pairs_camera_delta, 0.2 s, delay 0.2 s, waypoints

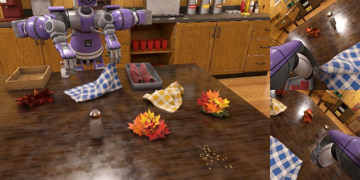R -296 -86 994, 2 91 41, 58 32 -75, 0, tips 14 44 123, 21 53 126, 4 51 125, -13 51 122. L -120 -149 1114, 2 91 41, -45 -36 82, 0, tips 14 -44 122, 21 -56 125, 5 -55 123, -13 -54 122. Base. Camera 1258, 0 -90 -44

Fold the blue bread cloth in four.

R: position x=-9 y=+4 z=+13 rotation rx=-0.2 ry=+0.1 rz=-0.2 grip=+29 thumb thumb_x=+0 thumb_y=-21 thumb_z=+1 index index_x=+0 index_y=+17 index_z=+0 middle middle_x=+0 middle_y=+16 middle_z=+1 ring ring_x=+0 ring_y=+17 ring_z=+1 | L: position x=+6 y=+24 z=+8 rotation rx=-0.3 ry=+0.5 rz=+0.3 thumb thumb_x=+2 thumb_y=-13 thumb_z=-6 index index_x=-1 index_y=+8 index_z=-4 middle middle_x=+0 middle_y=+3 middle_z=-1 ring ring_x=+0 ring_y=-1 ring_z=+0 | base forward=+0 left=+0 turn_left=+0.0
